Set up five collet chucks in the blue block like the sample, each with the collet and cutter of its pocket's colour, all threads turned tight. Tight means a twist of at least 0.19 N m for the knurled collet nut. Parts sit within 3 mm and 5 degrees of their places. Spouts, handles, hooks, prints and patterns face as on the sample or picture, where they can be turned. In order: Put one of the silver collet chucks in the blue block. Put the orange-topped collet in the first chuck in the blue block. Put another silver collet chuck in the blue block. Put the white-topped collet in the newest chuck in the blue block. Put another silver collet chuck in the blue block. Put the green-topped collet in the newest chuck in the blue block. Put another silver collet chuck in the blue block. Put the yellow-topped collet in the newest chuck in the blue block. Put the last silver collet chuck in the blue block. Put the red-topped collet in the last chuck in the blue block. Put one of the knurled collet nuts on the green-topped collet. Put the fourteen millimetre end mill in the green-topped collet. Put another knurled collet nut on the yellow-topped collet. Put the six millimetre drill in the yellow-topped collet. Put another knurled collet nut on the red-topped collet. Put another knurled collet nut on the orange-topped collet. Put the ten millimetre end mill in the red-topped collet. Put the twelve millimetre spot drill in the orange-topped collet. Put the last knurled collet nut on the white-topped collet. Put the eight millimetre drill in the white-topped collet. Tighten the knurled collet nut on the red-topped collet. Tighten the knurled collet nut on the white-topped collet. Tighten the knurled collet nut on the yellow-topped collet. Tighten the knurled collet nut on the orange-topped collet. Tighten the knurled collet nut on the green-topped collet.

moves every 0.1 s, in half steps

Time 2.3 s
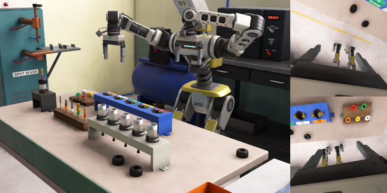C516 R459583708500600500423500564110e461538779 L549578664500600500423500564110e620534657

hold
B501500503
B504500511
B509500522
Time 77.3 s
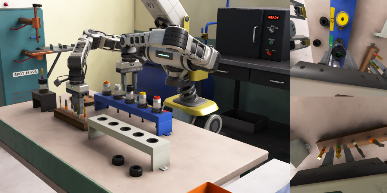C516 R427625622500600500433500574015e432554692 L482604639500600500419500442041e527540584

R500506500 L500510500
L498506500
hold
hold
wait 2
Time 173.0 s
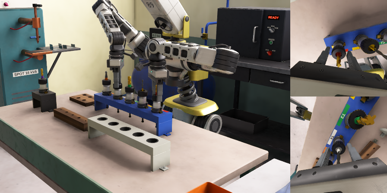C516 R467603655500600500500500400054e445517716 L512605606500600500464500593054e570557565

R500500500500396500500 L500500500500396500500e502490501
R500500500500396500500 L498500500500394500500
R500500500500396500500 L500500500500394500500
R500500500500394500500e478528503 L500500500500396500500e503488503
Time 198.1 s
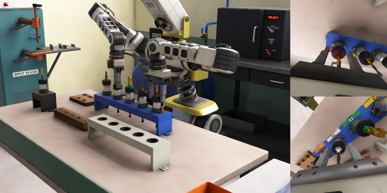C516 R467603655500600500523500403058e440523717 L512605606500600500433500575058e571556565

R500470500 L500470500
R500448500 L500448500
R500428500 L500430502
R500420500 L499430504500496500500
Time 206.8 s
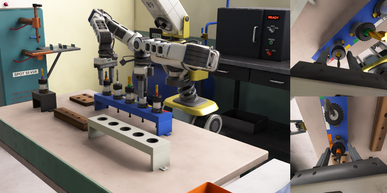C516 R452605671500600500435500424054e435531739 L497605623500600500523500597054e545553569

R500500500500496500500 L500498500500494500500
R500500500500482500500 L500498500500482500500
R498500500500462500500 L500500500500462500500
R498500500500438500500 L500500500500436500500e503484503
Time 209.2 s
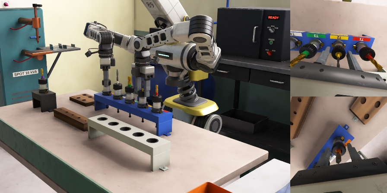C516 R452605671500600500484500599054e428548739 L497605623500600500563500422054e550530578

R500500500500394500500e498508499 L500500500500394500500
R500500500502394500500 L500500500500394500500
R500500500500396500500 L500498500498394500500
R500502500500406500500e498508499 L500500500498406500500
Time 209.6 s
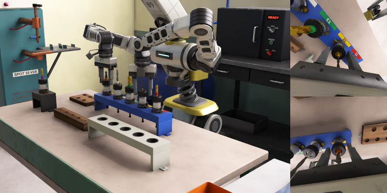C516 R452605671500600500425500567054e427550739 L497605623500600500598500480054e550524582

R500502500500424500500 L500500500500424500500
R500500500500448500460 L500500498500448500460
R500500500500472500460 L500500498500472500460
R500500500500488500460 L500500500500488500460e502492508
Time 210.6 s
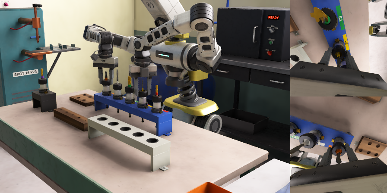C516 R452605671500600500404500529041e427552739 L497605623500600500597500522041e551520585

R500500500500524500500 L500500500500524500500
R500500500500552500500 L500500500500552500500
R500500500500578500500e504488501 L500500500500580500500
R500500500500596500500 L500500500500598500500
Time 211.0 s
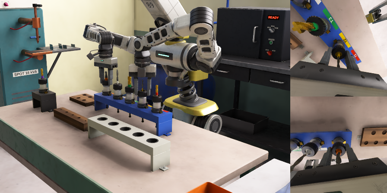C516 R452605671500600500425500566041e427550739 L497605623500600500598500479041e551523583

R500500500500604500500 L500500500500606500500
R500500500500602500500e504486501 L500500500500602500500e496524482
R500500500500578500500 L502500500500578500500
R500500500500552500500 L502500500500552500500
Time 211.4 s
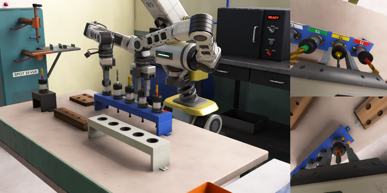C516 R452605671500600500480500598041e428548739 L497605623499600500565500424041e550529579

R500500500500538500500 L502500500500538498500
R500500500500536500500 L502500500500536498500
R500500500500536500500 L502500500500536498500
R500500500500540500500 L502500501500540498500
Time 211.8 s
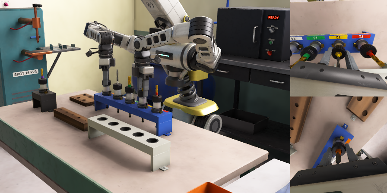C516 R452605671500600500507500600041e428548739 L497605623500600500543500410041e550531577

R500500500500564500500e504490499 L500500502500564500500
R500500500500584500500 L502500500500586498500
R500500498500574500500 L502500500500576498500e496514493
R500500498500552500500 L500500500500552498500
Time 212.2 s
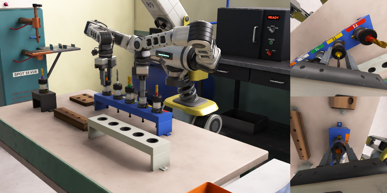C516 R452605671500600500555500584041e428546739 L497605623500600500492500400041e549535575

R500500498500538500500 L500500500500538500500
R500500498500534500500 L500500500500536500500
R500500498500536500500 L500500500500536500500
R500500498500536500500e504490499 L500500500500536500500
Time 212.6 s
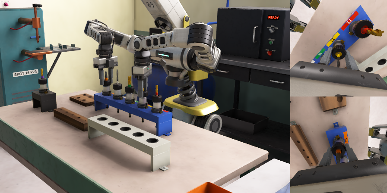C516 R452605671500600500575500566041e429545739 L497605623500600500466500406041e549537574

R500500498500534500500 L500500500500534500500
R500500498500534500500 L500500500500534500500
R500500498498536500500 L500500500500536500500
R500500498498536500500 L500500500500536500500e498502500
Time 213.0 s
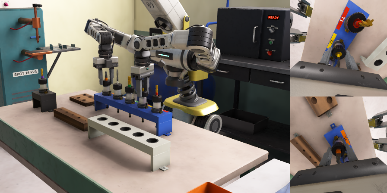C516 R452605671500600500590500544041e429544739 L497605623500600500442500418041e548539573

R500500498500534500500 L500500500500536500500
R500500498500540500500 L500500500500540500500
R500500498500564500500 L500500500500564500500
R500500498498590500500e507484503 L500500500500590500500
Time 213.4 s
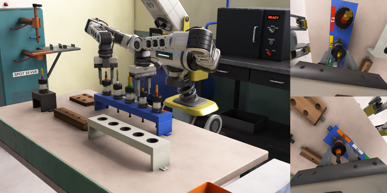C516 R452605671500600500600500506041e429543739 L497605623500600500415500447041e548541573

R500500498498604500500 L500500500500604500500
R500500498500606500500 L500500500500608500500e495516495
R498500499500606500500 L500500500500608498500
R498500499500602500500 L500500500500604500500
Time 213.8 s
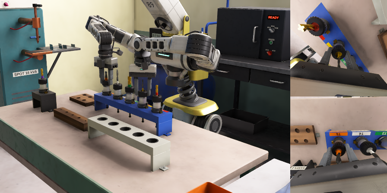C516 R452605671500600500576500435041e431540739 L497605623500600500403500523041e547545571

R498500499500578500500e506486501 L500500500500580500500
R498500499500552500500 L500500500500552500500
R498500499499538502500 L500500500500538500500
R498500499499536502500 L498500500500536498500
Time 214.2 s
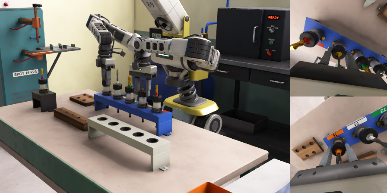C516 R452605671500600500545500411041e432538739 L497605623500600500419500558041e547548570

R498500499500536500500 L498500500500536500500e498502500
R498500499500540500500 L500500500500540500500
R498500499500564500500 L500500500500564500500
R498500499500586500500e510482500 L498500500500586500500e496512499
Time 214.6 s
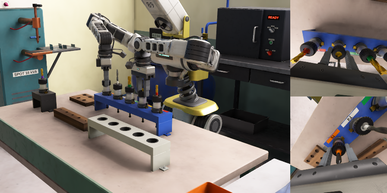C516 R452605671501600500507500400041e432537739 L497605623500600500448500586041e546549570

R498500499500574502500 L498500500500576500500
R498500499499550502500 L498500500500552500500
R498500500498538500500 L498500500500538500500
R498500500500536500500 L498500500500536500500
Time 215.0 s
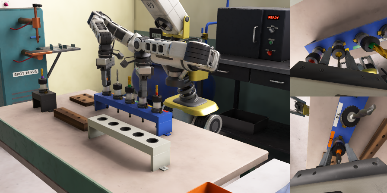C516 R452605671500600500469500405041e434534739 L497605623500600500485500599041e546551570

R498500499500536500500 L498500500500536500500
R498500499500536500500 L498500500500536500500
R498500500500544500500 L498500500500544500500e498500500
R498500500500548500513 L498500500500550500513
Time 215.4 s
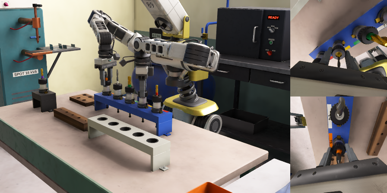C516 R452605671500600500442500419041e434533739 L497605623500600500515500599041e545552570

R498500500500532500500 L498500500500532500500
R498500500500510502500
R498500500500498502500 L500502500500496500500
R498500500500494500500 L502502500500492500500
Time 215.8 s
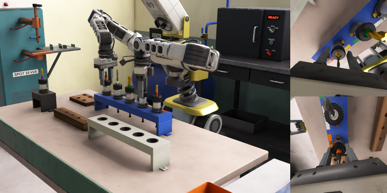C516 R452605671500600500435500424046e435532739 L497605623500600500523500597054e545553570

R498500500500488500500 L500500500500488500500
R500500500500482500500 L500500500500484500500
R502500500500480500500 L500500500500482500500
R500500500500480500500 L500500500500482500500
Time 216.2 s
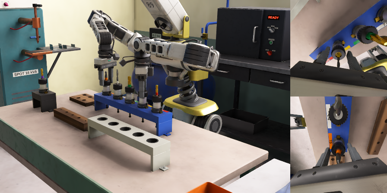C516 R452605671500600500445500416054e434533739 L497605623500600500511500599054e545552570

R500500500500480500500 L500500500500480500500
R500500500500476500500 L500500500500474500500
R500500500500446500500e498504500 L500500500500446500500
R500500500500414500500 L500500500500414500500
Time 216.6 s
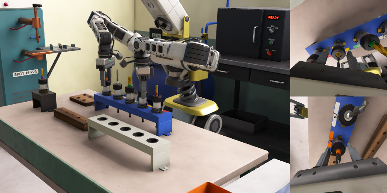C516 R452605671500600500474500403054e434534739 L497605623500600500480500598054e546552570

R500500500500398500500 L500500500500398500500e505478505
R500500500500396500500 L500500500500394500500
R500500500500396500500 L500498500500394500500
R500500500500396500500e492514502 L500500500500394500500
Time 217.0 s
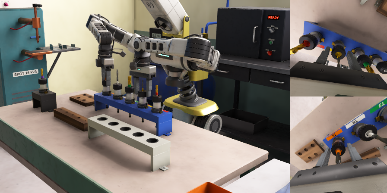C516 R452605671500600500548500412054e432538739 L497605623500600500417500556054e547548571

R500500500500394500500 L500500500500394500500
R500500500500394500500 L500500500498394500500e502478508
R500500500500396500500 L500500500498394500500
R500500500500396500500e496510501 L500500500500394500500
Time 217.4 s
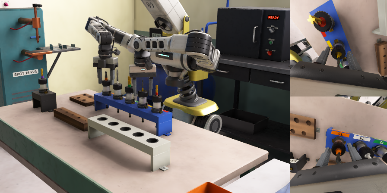C516 R452605671500600500596500470054e430541739 L497605623500600500402500481054e547544572

R500500500500394500500 L500500500500394502500
R500500500500394500500 L500500500500394502500e506476509
R500500500500396500500 L500500500500396500500
R500500500500396498500e496510501 L500498500500396500500
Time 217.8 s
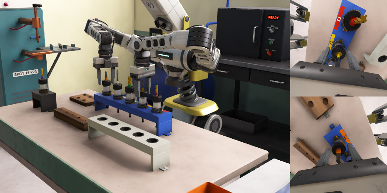C516 R452605671500600500589500546054e429544739 L497605623500600500443500418054e548539573

R500500500500394498500 L500500500500394500500
R500500500500394500500 L500500500500394500500
R500502500500396500500 L500500500500394500500e503472514
R500502500500396500500 L500500500500394500500
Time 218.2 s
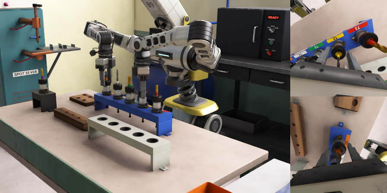C516 R452605671500600500532500595054e428547739 L497605623500600500517500402054e549534575

R500500500500396500500e498508499 L500500500500394500500
R500500500500394500500 L500500500500394500500
R500500500500394500500 L500498500498394500500e504468519
R500500500500396500500 L500500500498394500500
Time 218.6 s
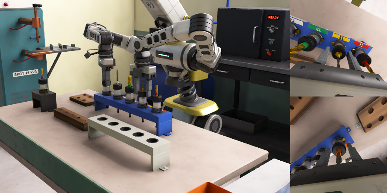C516 R452605671500600500456500590054e427549739 L497605623500600500582500442054e550529579

R500500500500396500500e498506499 L500500500500394500500
R500500500500398500500 L500500500500398500500
R500500500500414500500 L500500500500414500500
R500500500500434500460 L500500500500434500460
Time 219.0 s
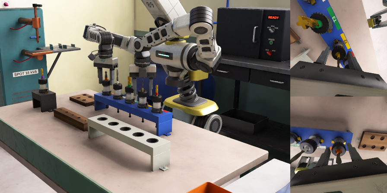C516 R452605671500600500410500543054e427551739 L497605623500600500600500507054e550523583

R500500500500460500460 L500500500500460500460
R500500500500482500460 L500500500500482500460
R500500500500494500500 L500500500500494500490
L500500500500498500490
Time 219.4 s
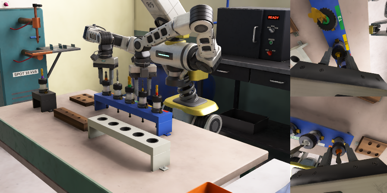C516 R452605671500600500405500530041e427552739 L497605623500600500598500520040e551522584

L500500500500500500490
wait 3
R500500500500524500500e502492501 L500500500500524500500
R500500500500550500500 L500500500500552500500
R500500500500578500500 L500500500500580500500e498518484
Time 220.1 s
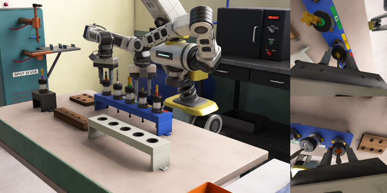C516 R452605671500600500411500546041e427551739 L497605623500600500600500503040e550523583

R500500500500596500500 L500500500500598500500
R500500500500604500500 L500500500500606500500
R500500500500606500500e505486503 L500500500500606500500
R500500500500606500500 L500500500500606500500
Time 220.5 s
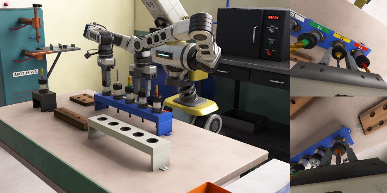C516 R452605671500600500465500594041e427549739 L497605623500600500575500434040e550529578

R500500500500606500500 L500500500500608500500e497524486
R500500500500608500500 L500500500500608498500
R500500500500608500500e504486501 L500500500500608498500
R500500500500606500500 L500500500502608500500
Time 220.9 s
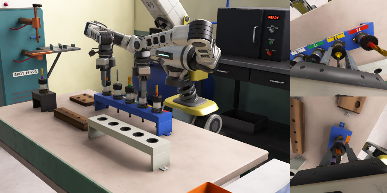C516 R452605671500600500542500591041e428546739 L497605623500600499506499400040e549534575

R500500500500606500500 L500500500502608500500
R500500500500606500500e506486499 L500500500500608500500e494520493
R500500498500606500500 L500500502500608500500
R500500498500606500500 L500500500500608498500
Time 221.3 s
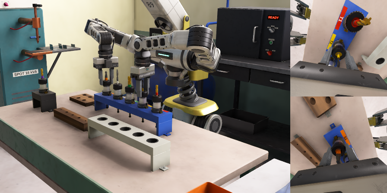C516 R452605671500600500593500535041e429544740 L497605623499600500433500426040e548540573

R500500498500608500500e506484499 L500500500500608498500
R500500498500608500500 L500500500500608500500
R500500498500606500500 L500500500500608500500e499516494
R498500500500606500500 L500500500500608500500
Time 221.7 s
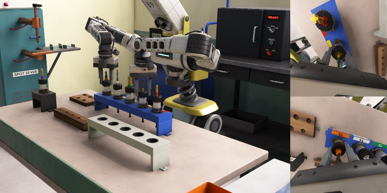C516 R452605671500600500591500459041e430541739 L497605623500600500400500495040e547544571

R498500500500606500500e508482500 L500500502500608498500
R500500500500608500500 L500500500500608498500
R500500500500608500500 L500500500500608500500e496512499
R500500500500606500500 L500500500500608500500
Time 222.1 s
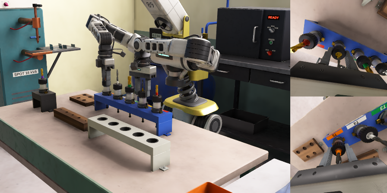C516 R452605671500600500535500406040e432538739 L497605623500600500427500568040e547548570

R500500500500606500500e510480500 L500500502500608500500
R500500500500606500500 L500500502500608500500
R500500500500604500500 L500500500500604500500
R500500500500588500500 L500500500500588500500
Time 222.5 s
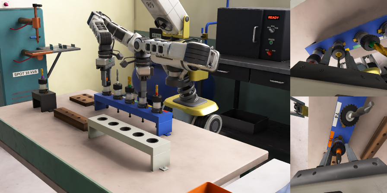C516 R452605671500600500460500408040e434534739 L497605623500600500496500600040e546552569

R500500500500564500514e508484498 L500500500500566500514e496506499
R500500500500534500500 L500500502500536500500
R500500500500510500500 L500500500500510500500
R500500500500498500500 L500500500500496500500
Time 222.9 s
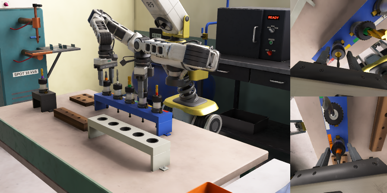C516 R452605671500600500435500424054e435532739 L497605623500600500526500597054e545553569

R500500500500490500500 L500500500500490500500
R500500500500472500500 L500500500500472500500
R500500500500450500500 L500500500500450500500
R500500500500426500500 L500500500500426500500
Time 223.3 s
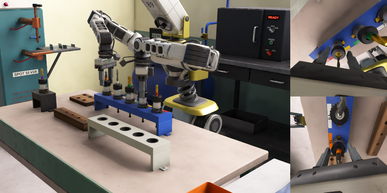C516 R452605671500600500451500413054e434533739 L497605623500600500506500600054e545553569

R500500500500406500500 L500500500500406500500e503480505
R500500500500396500500 L500500500500396500500
R500500500500394500500e494514499 L500500500500394500500
R500500500500396500500 L500500500500394500500
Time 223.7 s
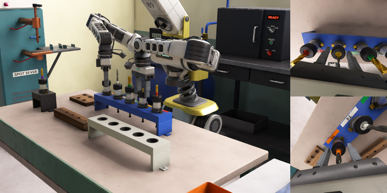C516 R452605671500600500522500402054e432537739 L497605623500600500438500578054e546549570

R500500500500396500500 L500500500500394500500
R500500500500394500500e494514501 L498500500500396500500e503478505
R500500500500394500500 L500500500500396500500
R500500500500396500500 L500498500500394500500
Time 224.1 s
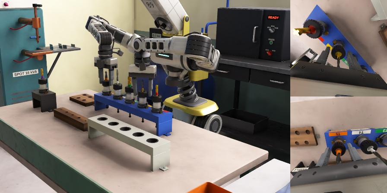C516 R452605671500600500584500445054e431540739 L497605623500600500401500513054e547545571

R500500500500396500500e494514501 L500500500500394500500
R500500500500394500500 L500500500500394500500
R500500500500394500500 L500500500500394500500e504474509
R500500500500396500500 L500500500498394500500
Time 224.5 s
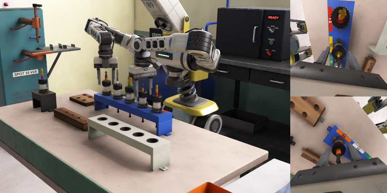C516 R452605671500600500598500520054e429543739 L497605623500600500421500439054e548541573

R500500500500396500500e496510501 L500500500498396500500
R500500500500394500500 L500500500500396500500
R500500500500394500500 L500500500500394500500
R500500500500396500500e496510501 L500498500500394500500e505472511
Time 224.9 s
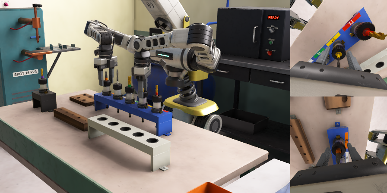C516 R452605671500600500557500582054e428546739 L497605623500600500486500401054e548537575

R500500500500396500500 L500500500500394500500
R500500500500394500500 L500500500498394500500
R500502500500394500500e498510500 L500500500498396500500
R500500500500396500500 L500500500500396502500e506472517
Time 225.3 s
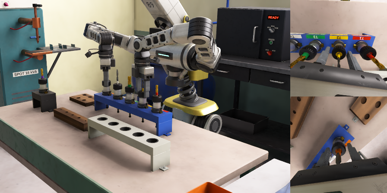C516 R452605671500600500483500599054e428549739 L497605623500600500559499419054e549531577

R500498500500396500500 L500500500500394502500
R500500500500394500500 L500500500500394500500
R498502500502398500500 L500500500500398500500
R500500500500414500500e500504498 L500498500500414500500
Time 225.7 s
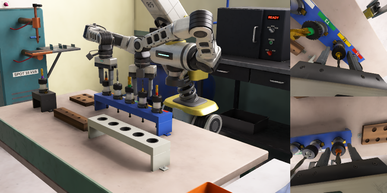C516 R452605671500600500420500559054e427551739 L497605623500600500599500483054e550525581

R500500500500436500460 L502500500500434500460
R500500500500460500460 L500500500500460500460
R500500500500480500460 L500500500500482500460
R500500498500494500490 L500500500500494500490
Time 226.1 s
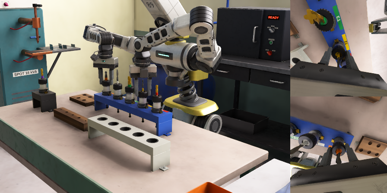C516 R452605671500600500405500530041e427551739 L497605623500600500599500516041e551523583

R500500498500498500490 L500500500500498500490
R500500498500500500490 L500500500500500500490
hold
hold
hold
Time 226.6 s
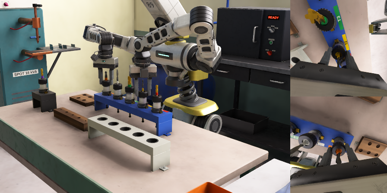C516 R452605671500600500404500529041e427552739 L497605623500600500599500517041e551523583

R500500500500524500500 L500500500500524500500
R500500500500550500500 L498500500500550500500e498510492
R500500500500574500500 L500500498500576500500
R500500500500592500500e504488499 L500500500500594500500
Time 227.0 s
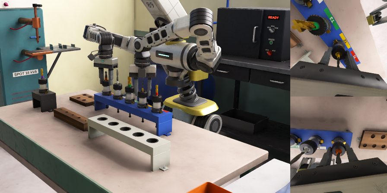C516 R452605671500600500419500558041e427551739 L497605623500600500599500484041e550525581

R500500500500602500500 L500500500500602500500
R500500500500604500500 L500500500500604500500
R500500500500604500500e504488501 L500500500500604500500e495524487
R500500500500604500500 L500500500500604498500
